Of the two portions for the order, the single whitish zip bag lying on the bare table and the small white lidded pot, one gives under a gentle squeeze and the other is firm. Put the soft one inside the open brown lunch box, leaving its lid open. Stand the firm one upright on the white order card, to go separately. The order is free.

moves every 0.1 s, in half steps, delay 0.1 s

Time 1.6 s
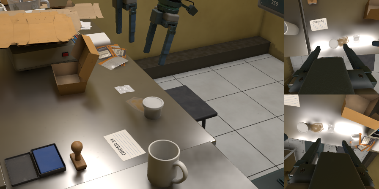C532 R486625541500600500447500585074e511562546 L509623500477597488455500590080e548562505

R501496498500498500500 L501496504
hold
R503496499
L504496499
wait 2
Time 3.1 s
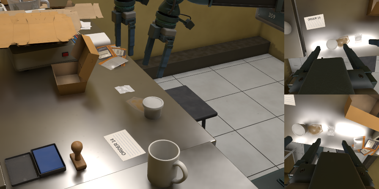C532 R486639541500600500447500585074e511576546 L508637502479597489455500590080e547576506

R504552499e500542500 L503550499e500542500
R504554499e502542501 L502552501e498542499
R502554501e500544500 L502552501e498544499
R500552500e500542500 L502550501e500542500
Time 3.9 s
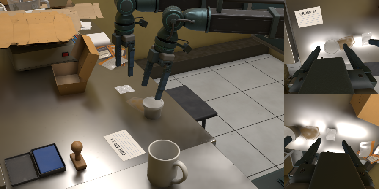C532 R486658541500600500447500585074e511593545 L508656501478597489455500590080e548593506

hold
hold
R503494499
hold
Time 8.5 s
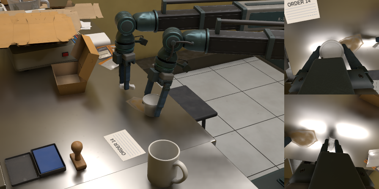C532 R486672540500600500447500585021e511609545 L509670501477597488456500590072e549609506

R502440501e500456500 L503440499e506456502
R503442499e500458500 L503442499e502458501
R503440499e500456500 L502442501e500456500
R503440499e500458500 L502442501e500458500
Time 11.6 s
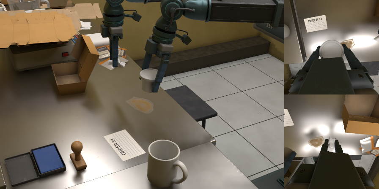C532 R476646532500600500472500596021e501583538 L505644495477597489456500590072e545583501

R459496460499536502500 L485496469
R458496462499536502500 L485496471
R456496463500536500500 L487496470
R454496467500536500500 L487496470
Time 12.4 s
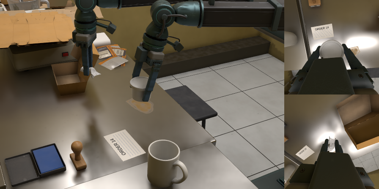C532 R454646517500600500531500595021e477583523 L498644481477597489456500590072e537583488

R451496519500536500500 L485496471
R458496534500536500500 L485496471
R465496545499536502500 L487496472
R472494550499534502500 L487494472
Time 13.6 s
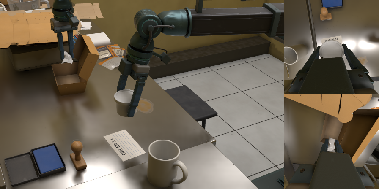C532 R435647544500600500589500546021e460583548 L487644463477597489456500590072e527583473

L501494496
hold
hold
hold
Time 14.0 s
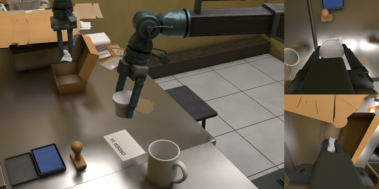C532 R434646546500600501591500542021e460583548 L487644462477597489456500590072e527583472

hold
hold
hold
hold
R502496501
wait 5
R503498499 L502498501
R503506499e499512502 L502506501e498512499
R503520499e499526502 L503520499e498526499
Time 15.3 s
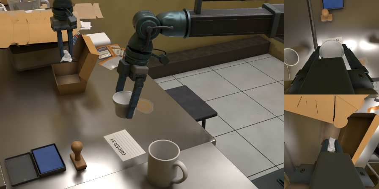C532 R434647546500600501591500542021e460583548 L487645462477597488456500590072e527583472

R503536499e499536502 L503536499e499536497
R502546501e499544502 L503546499e494544498
R502552501e499544502 L503552499e492544497
R503550499e499542502 L503550499e494542498
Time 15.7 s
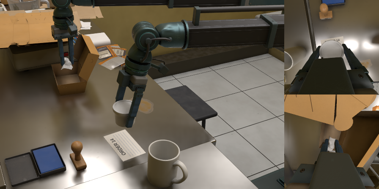C532 R434655546500600501591500542021e460591548 L487653462478597489456500590072e527591472

R503552499e500544500 L502550501e496544499
R503550499e499544502 L502550501e498544499
R503552499e499542502 L502550501e498542499
R503550499e499544502 L503550499e498544499
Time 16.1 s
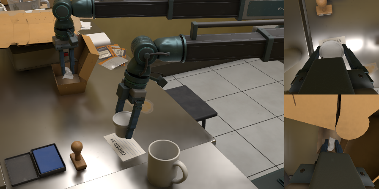C532 R434667546500600501591500542021e460603548 L487665462478597489456500590072e526603472

R503550499e499544502 L503550499e500544500
R502542501e499542502 L503542499e502542501
R502530501e499536502 L503530499e506536502
hold
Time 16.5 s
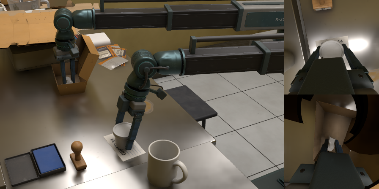C532 R434675546500600501591500542021e460611548 L487673462477597489456500590072e526611472

R503496499
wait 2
L502496501
hold
R502496501498500499527 L502496501500500500510
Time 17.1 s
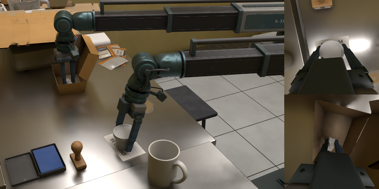C532 R434676546500600501591500542021e460613548 L487674462477597488456500590072e527613472

hold
hold
R503496499
hold
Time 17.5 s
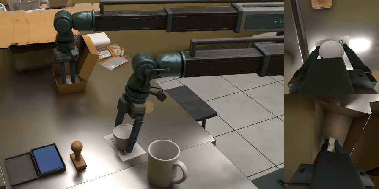C532 R434676546501600500591500542031e460613549 L487674462477597488456500590080e527613472

hold
hold
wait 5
R503490499 L503490499
R503476499e501482498 L503478499e501482498
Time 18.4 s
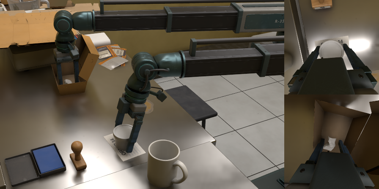C532 R434676546501600500591500542048e460613549 L487674462477597488456500590080e527613472

R502460501e501466498 L503462499e500466500
R502446501e501458498 L502448501e502458501
R502438501e501456498 L502438501e506456502
R503436499e501456498 L503436499e508456503
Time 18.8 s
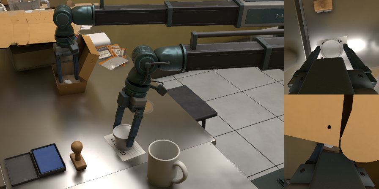C532 R434668546501600500591500542048e460604549 L487666462477596488456500590080e527604473

R503438499e501458498 L503440499e504458501
R503438499e501456498 L502442501e500456500
R503438499e501456498 L502442501e500456500
R502440501e501456498 L503442499e500456500
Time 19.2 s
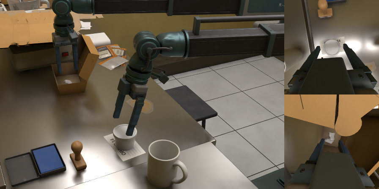C532 R434660546501600500591500542048e460596549 L487657462476596488456500590080e527596473

R502444501e501458498 L503446499e499458497
R502452501e501458498 L503454499e495458496
R503470499e501476498 L502472501e496476499
hold
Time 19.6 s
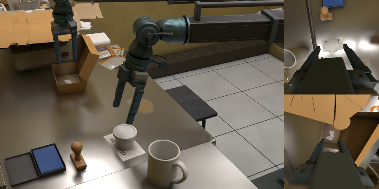C532 R434650546501600500591500542048e460587549 L487648462477597488456500590080e527587472

hold
L503496499
hold
hold
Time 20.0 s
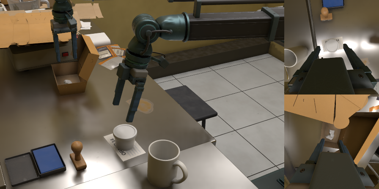C532 R434649546501600500591500542048e460586549 L487647462477597488456500590080e527586473

hold
hold
hold
hold
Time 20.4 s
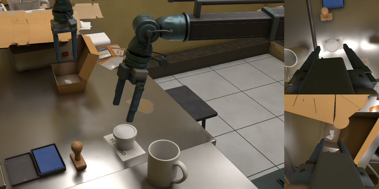C532 R434649546501600500591500542048e460586549 L487647462477597488456500590080e527586472

hold
hold
hold
hold
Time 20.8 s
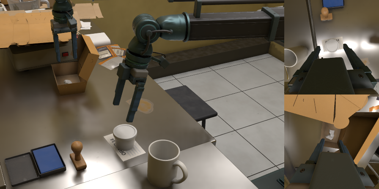C532 R434649546501600500591500542048e460586549 L487647462477597488456500590080e527586472

done
